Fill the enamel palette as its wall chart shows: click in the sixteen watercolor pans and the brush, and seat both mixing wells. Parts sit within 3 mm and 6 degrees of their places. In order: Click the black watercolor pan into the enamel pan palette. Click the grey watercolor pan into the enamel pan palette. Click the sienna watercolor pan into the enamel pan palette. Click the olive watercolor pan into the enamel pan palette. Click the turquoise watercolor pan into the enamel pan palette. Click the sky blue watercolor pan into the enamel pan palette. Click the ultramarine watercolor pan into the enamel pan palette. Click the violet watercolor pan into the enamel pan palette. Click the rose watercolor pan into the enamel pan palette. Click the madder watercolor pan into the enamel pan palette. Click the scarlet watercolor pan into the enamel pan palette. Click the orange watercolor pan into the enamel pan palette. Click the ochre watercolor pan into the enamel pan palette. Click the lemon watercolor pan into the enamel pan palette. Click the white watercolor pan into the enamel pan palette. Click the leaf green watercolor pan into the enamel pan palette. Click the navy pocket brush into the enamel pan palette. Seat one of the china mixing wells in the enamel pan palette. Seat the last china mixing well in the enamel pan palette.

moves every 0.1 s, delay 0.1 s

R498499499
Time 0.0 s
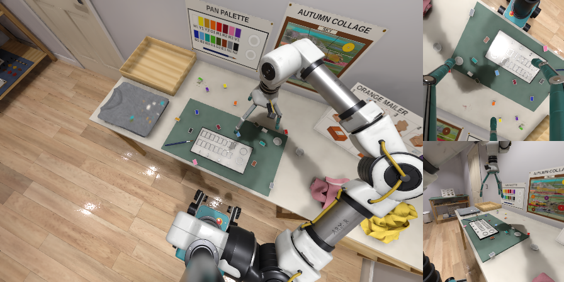C569 R543663337500600500408500540175t500404700i583548700m417548700e599600268

hold
R499500500
R499500500e501500500
Re501498500
Re501496500
hold
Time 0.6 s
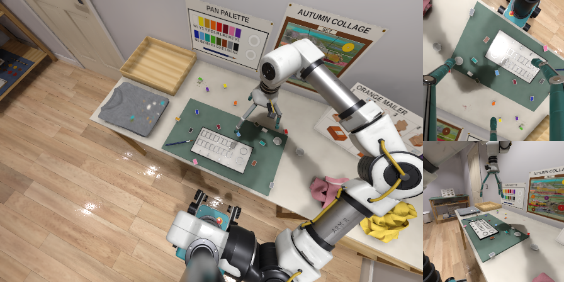C569 R543664338500600500408500540175t500404700i583548700m417548700e599600269

Re501495499
Re501493499
Re501491499
Re501490499
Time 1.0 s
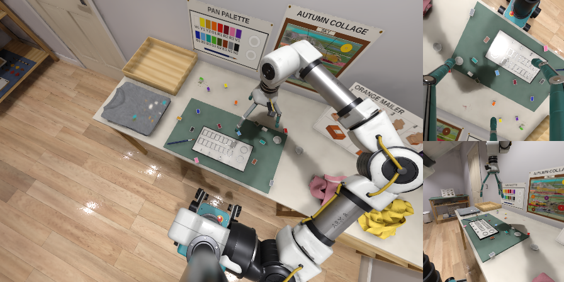C569 R545668341500600500408500540175t500404700i583548700m417548700e601602272

R498500499e501490499
Re501489500
Re501488500
Re501487500
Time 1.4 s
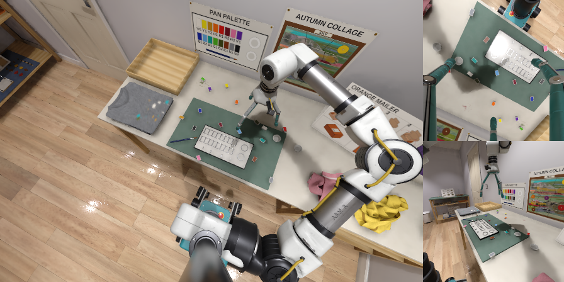C569 R547676347500600500408500540175t500404700i583548700m417548700e603605278

Re501487500
Re501487500
Re502487500
Re502487501
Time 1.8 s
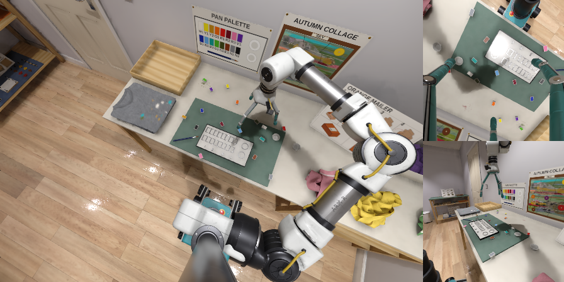C569 R549684352500600500408500540175t500404700i583548700m417548700e605608283

Re502486501
Re502486502
Re501485502
Re501486502
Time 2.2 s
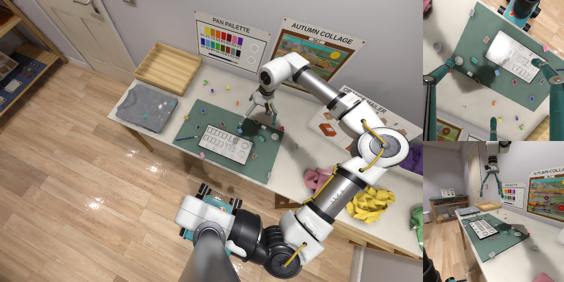C569 R551693356500600500408500540175t500404700i583548700m417548700e607612288

Re501487502
Re502488502
Re502487502
Re502487503
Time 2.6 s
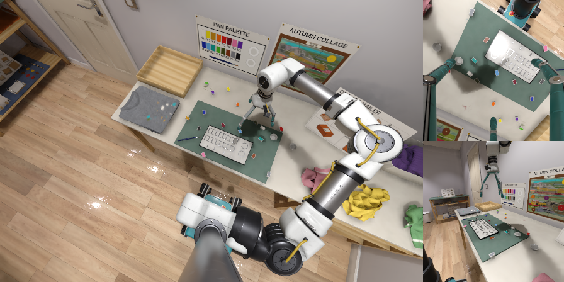C569 R552701358500600500408500540175t500404700i583548700m417548700e608616290

Re502486503
Re501486503
Re501487503
Re501488503
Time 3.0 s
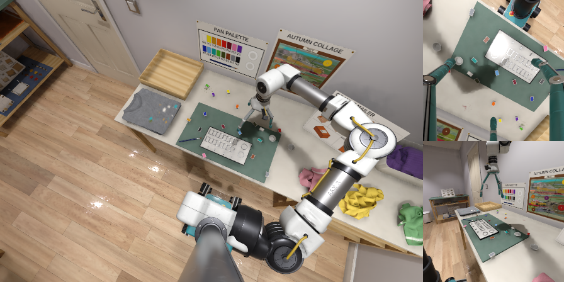C569 R553710360500600500408500540175t500404700i583548700m417548700e609620293

Re502489503
Re502488504
Re501487504
Re501487504
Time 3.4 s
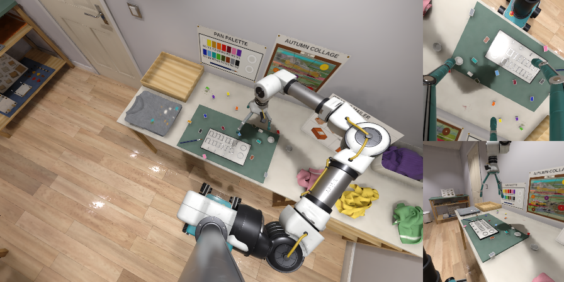C569 R553718361500600500408500540175t500404700i583548700m417548700e609624295

Re501488504
R499498499e501489503
Re501491503
Re501493502
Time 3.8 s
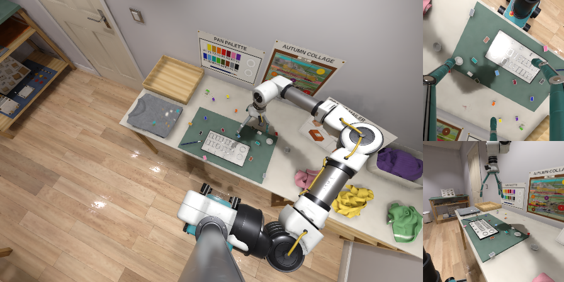C569 R553727361500600500408500540175t500404700i583548700m417548700e609628297

Re500494502
Re500495502
hold
Re501497501
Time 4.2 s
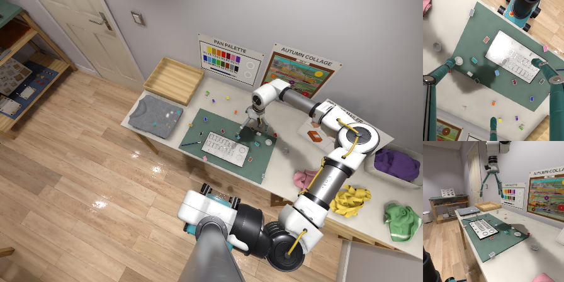C569 R553732361500600500408500540175t500404700i583548700m417548700e609630298

hold
hold
hold
hold
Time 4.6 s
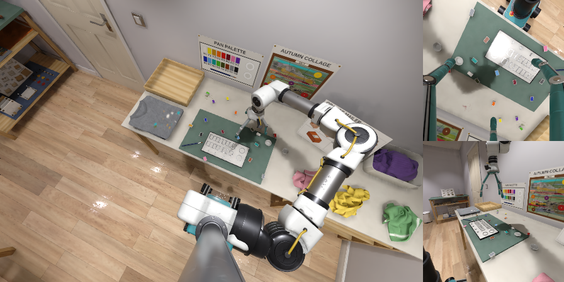C569 R553733361500600500408500540175t500404700i583548700m417548700e609631299

hold
B502503500
B505511500
B510520500
B514529500
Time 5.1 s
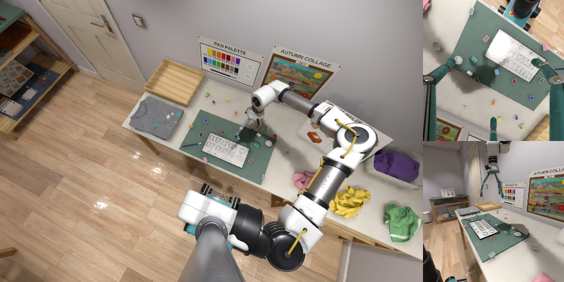C569 R551733362499600500408499540175t500404700i583548700m417548700e605631301

B518537501
R494499502 B521545501
B525550501
B527554501
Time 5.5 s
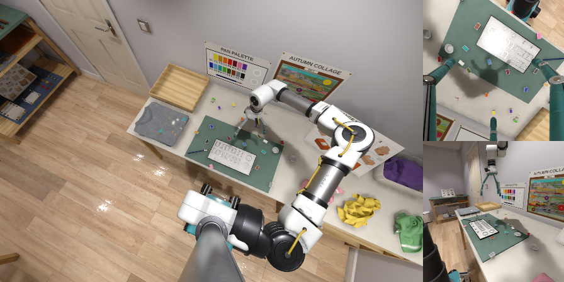C569 R550733363500600500408500540175t500404700i583548700m417548700e606631299

B529558501
B530560501
B531561501
B531561501
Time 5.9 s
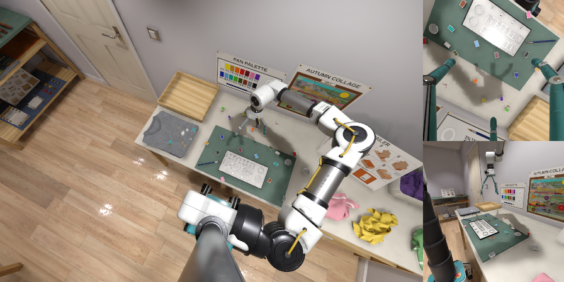C569 R552733362500600500408500540175t500404700i583548700m417548700e607631300

B530560501
B528557501
B526553501
B523547500
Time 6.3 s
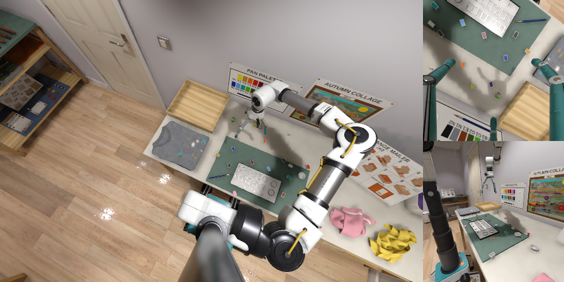C569 R553733361500600500408500540175t500404700i583548700m417548700e611631296

B520540500
B516533501
B512524501
B508516500
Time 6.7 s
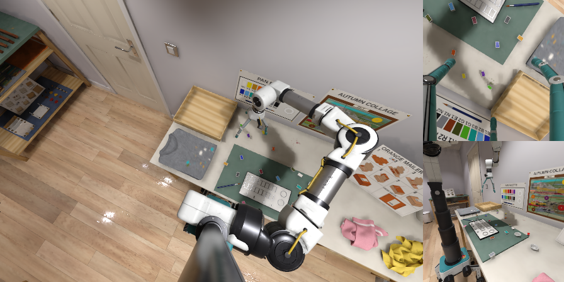C569 R555733360500600500408500540175t500404700i583548700m417548700e613630295

hold
hold
hold
R506500492500499500500t500505500i496498500m504498500 B500501500
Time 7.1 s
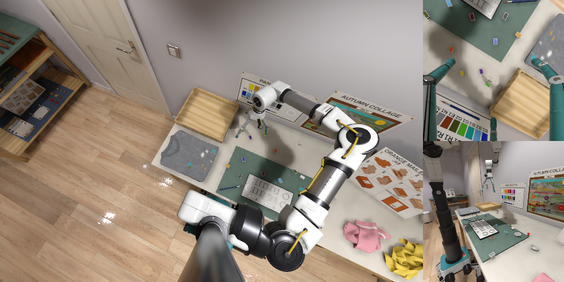C569 R555733360500600500408500540175t500404700i583548700m417548700e612631297

R509503487500497500500t500510500i491495500m509495500
R519506475500494500500t500512500i490494500m510494500
R529508463500491500500t500511500i491495500m509494500
R540510452500488500500t500511500i491495500m509495500
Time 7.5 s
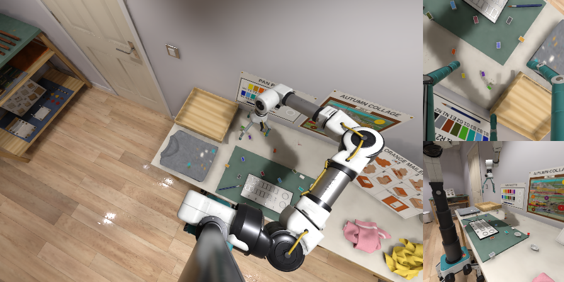C569 R559735354500600500406500534153t500418700i572541700m428541700e616631292

R546512445500487500500t500511500i491495500m510495500
R549514442500486500500t500511500i491495500m510495500
R549515441500486499500t500511500i491494500m510494500e540505440
R548515441499486499500t500511500i490494500m509494500e536505438
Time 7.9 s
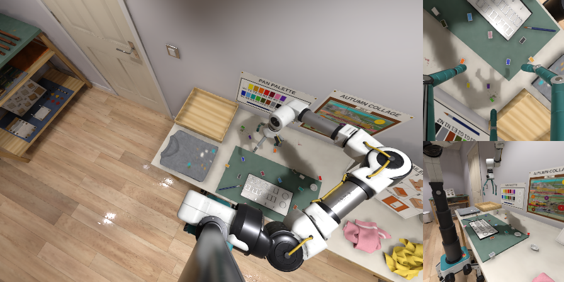C569 R573739338499600501402499521128t500430700i562536700m439535700e627632279

R547516441499486499500t500511500i490494500m510494500e535515432
R547517441499486500500t500511500i490495500m510494500e533524425
R548518441499486500500t500511500i490495500m510494500e529527420
R549518441499486499500t500511500i490494500m510494500e523531416
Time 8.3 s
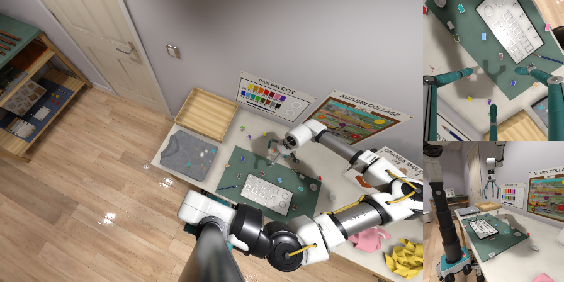C569 R592746317499600500400499503095t500447700i547528700m453527700e641638251

R549518441500486499500t500512500i490494500m510494500
R549520441500486499500t500512500i490494500m510494500
R549521441500486499500t500512500i490494500m511494500
R548521441500486499500t500505500i490494500m509495500
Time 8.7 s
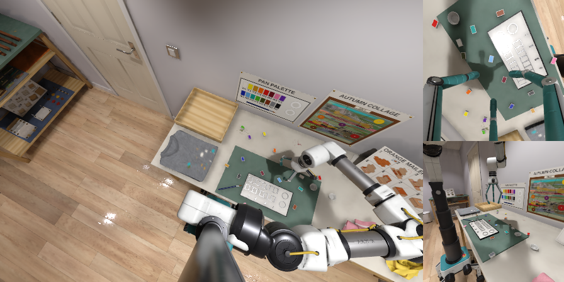C569 R606752300499600501401499488069t500461700i536521700m464520700e644646230

R548522441499486499500t500505500i495497500m505497500
R549522441499486499500i498499499m502499499
R549523442499486500500t500510498i491495498m510495498
R547522444500486500500t500501500i499499500m501500500
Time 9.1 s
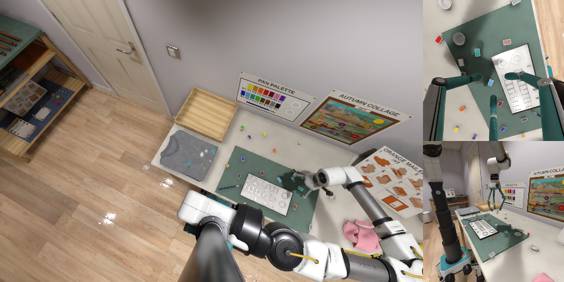C569 R625761279499600500404500471050t500469699i528516699m473515699e640653198

R542520448500487499500
R532515460500490499500
R522510472500493499500i501501500
R512505486
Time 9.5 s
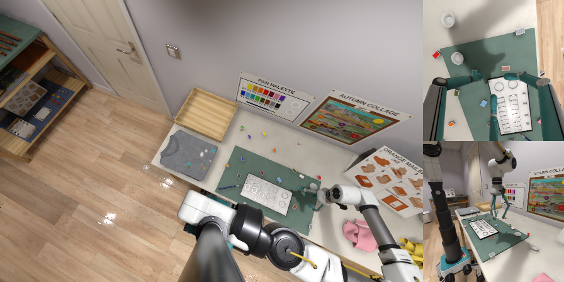C569 R637767265499600500409499459051t500468700i528516700m473516700e635655186

R505502494
hold
hold
hold
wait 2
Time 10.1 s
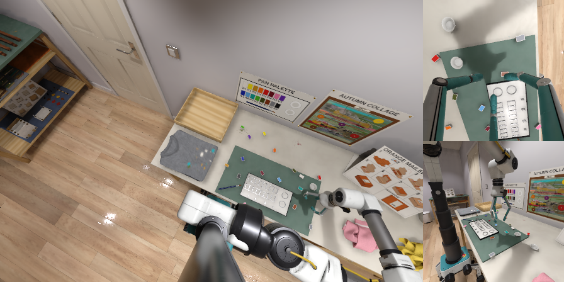C569 R639768263500600500410500457051t500468700i528516699m473516700e633655183

R497498499
R497497499
hold
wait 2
R491500503
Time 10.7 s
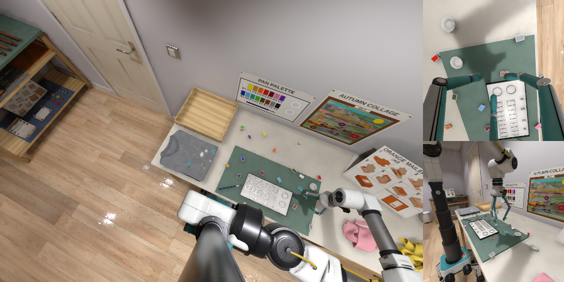C569 R639768263500600500409500457051t500468700i528516699m473516700e633655183

R482502507500499500500
R465504515501498501500
R450507522501497502500
R436510529501496502500
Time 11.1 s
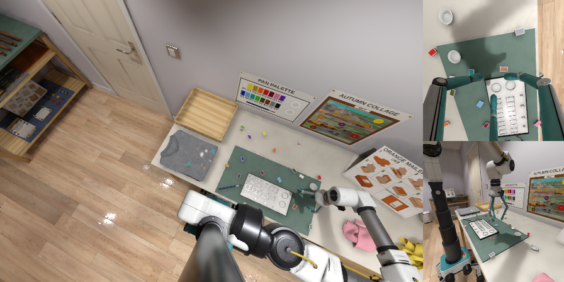C569 R630769267499600501410500456051t500468700i528516699m473516700e636655188

R427512532501495502500
R423514534502495503500
R422515534502495503500
R422516534502495503500
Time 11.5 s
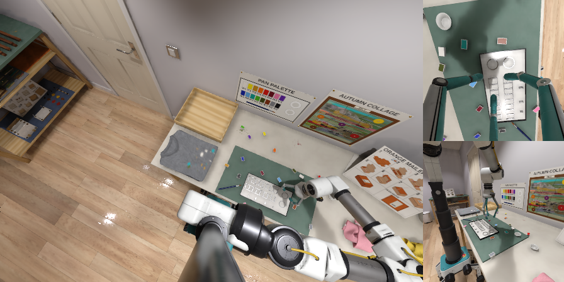C569 R609773276497600502413498452051t500468700i528516699m473516700e641655202

R422517533502495503500e506513585
R422519533502496503500
R422520533501496503500
R422521533501495504500e482528586
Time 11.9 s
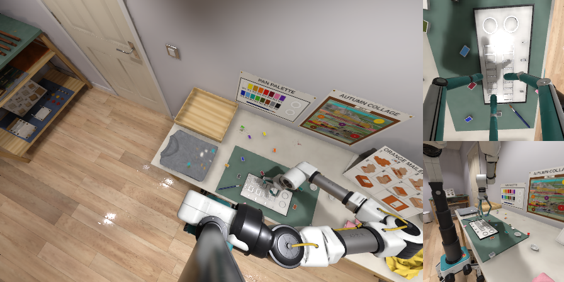C569 R584779288494600504415497447051t500468700i528516699m473516700e644658231

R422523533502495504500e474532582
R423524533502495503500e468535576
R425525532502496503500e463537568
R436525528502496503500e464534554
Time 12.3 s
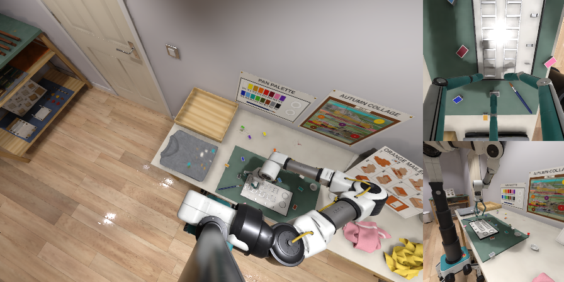C569 R555788300490599504419494442051t500468700i528516699m473516700e633672267

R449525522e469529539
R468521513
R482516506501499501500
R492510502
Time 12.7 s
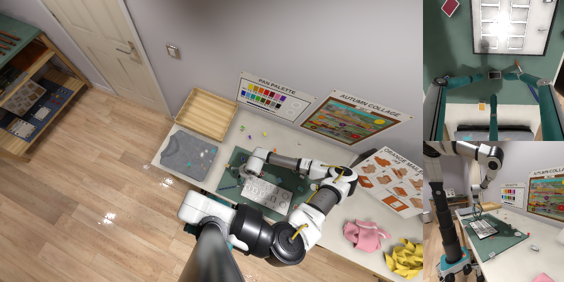C569 R543795305488599505421493440051t500468700i528516699m472516700e626679277

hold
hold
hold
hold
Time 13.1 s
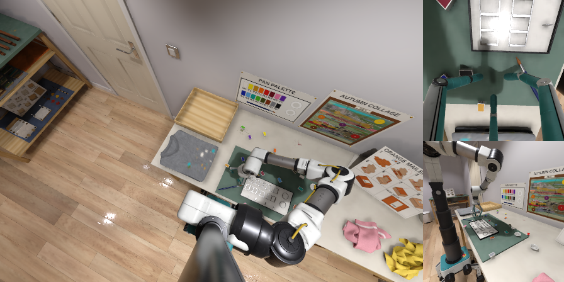C569 R542797306487599505421493439051t500468700i528516699m472516700e624682278

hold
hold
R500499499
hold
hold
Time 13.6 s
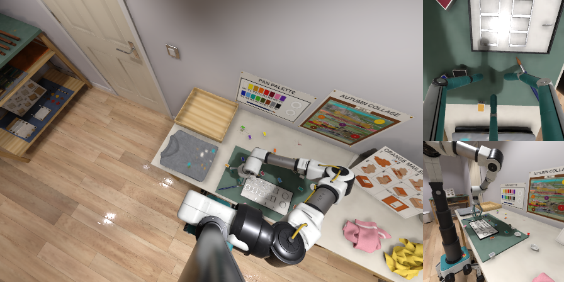C569 R542797306487599505421493439051t500468700i528516699m472516700e624682278

hold
hold
R499495500
R500490502
R503486510
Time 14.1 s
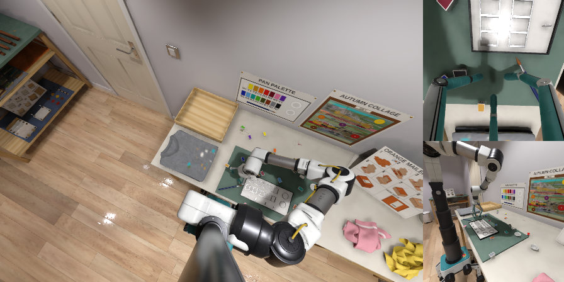C569 R542796306487599505421493439051t500468700i528516699m472516700e624681278

R507485518500499500500
R513489530e503486503
R517495538500498500500e501487505
R516503537
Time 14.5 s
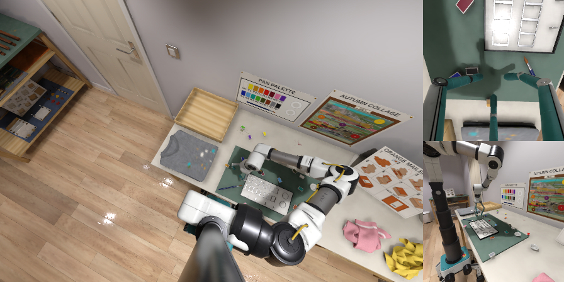C569 R546793314487599505422493438051t500468700i528516699m472516700e625677279

R514508532
R508512520
R504511510
R500508503
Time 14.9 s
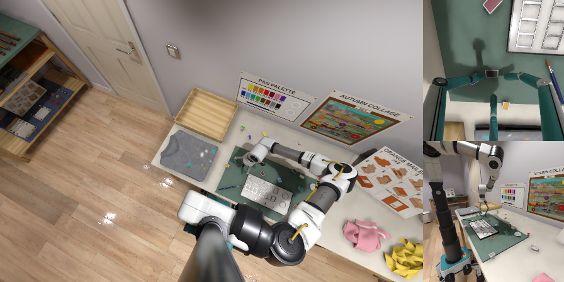C569 R550796322487599504422493438051t500468700i528516699m472516700e624677280

hold
R499501500
hold
hold
R499503499
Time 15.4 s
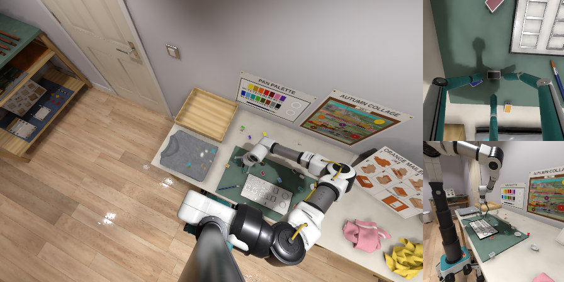C569 R550798323487599505422493438051t500468700i528516699m472516700e623679280

R499508499500499499500t500502500i498499500m502499500
R499511499t500505499i495497499m505497499
R499510499t500503500i498499500m502499500
R499507499t500506500i495497500m505497500
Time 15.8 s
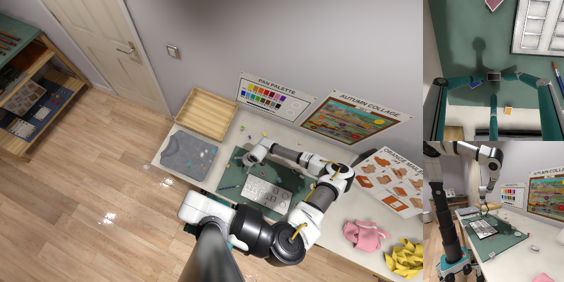C569 R550800323487599505423493437047t500470700i526515699m474515699e623680281

R499504499t500510500i492495500m508495500
Rt500503499i496498499m504497499
Rt500505498i493496498m507496498
hold
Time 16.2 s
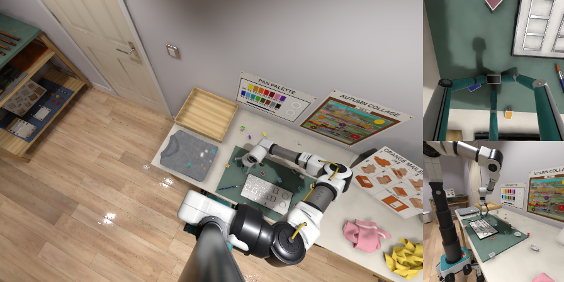C569 R550802323488599505423493437033t500477699i520512699m482511699e622681281

Rt500506499i494495499m505497499
hold
Ri496494499
R499496499
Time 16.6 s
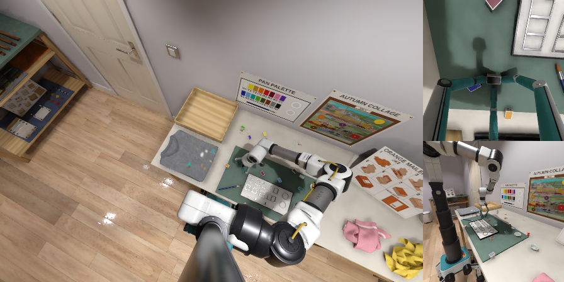C569 R550802323488599505423493437027t500478699i518513699m487508697e622681281

R499490499i496493498
R503482494
R510474486e518481485
R523473472500501500500e528477470
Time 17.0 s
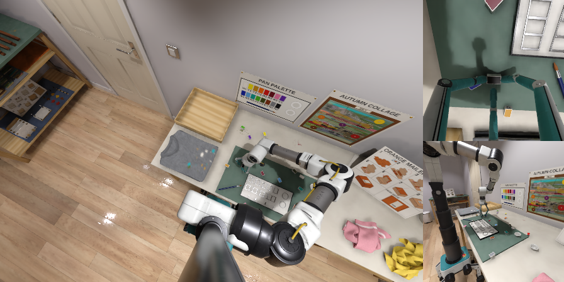C569 R551799322488599505423493437027t500478699i519512699m487507697e625678279

R535477456e535476453
R544484444500502500500e538478438
R549490438500502500500e537479427
R551495434500502500500e532481420
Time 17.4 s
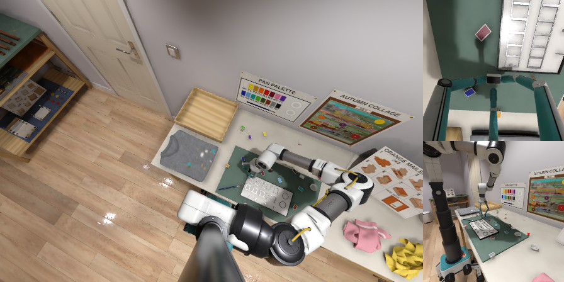C569 R563792308488599506422494438027t500478699i519512699m487507697e637671261

R552498434500502500500e527480415
R552500434499503500500e520483409
R551503435e512487405
R546507440499502500500
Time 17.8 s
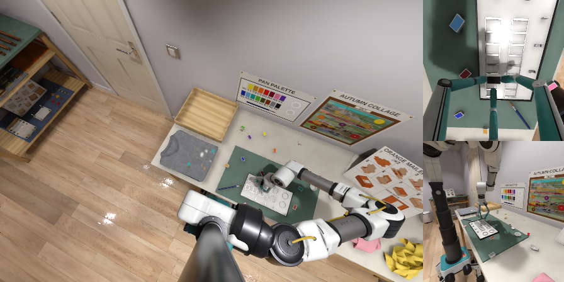C569 R578791289487599506420494440027t500478699i519512699m487507697e643666240

R539512450
R528515464i496492498
R516515480500501499500
R506511491
